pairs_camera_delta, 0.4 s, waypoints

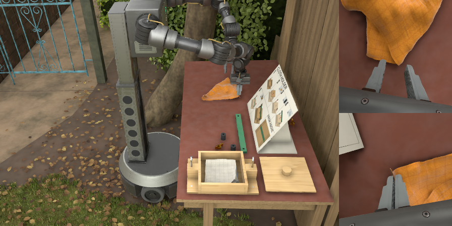R 417 -122 2024, 5 80 60, -100 2 7, 2. L 383 -265 2165, 5 80 60, -90 -23 38, 35. Base. Camera 1968, -5 -80 -59

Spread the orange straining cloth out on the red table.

R: position x=+1 y=+2 z=-2 rotation rx=+0.0 ry=+0.7 rz=+0.5 grip=+1 | L: position x=+6 y=+7 z=+2 rotation rx=-0.1 ry=-0.5 rz=-0.5 | base forward=+0 left=+0 turn_left=+0.0
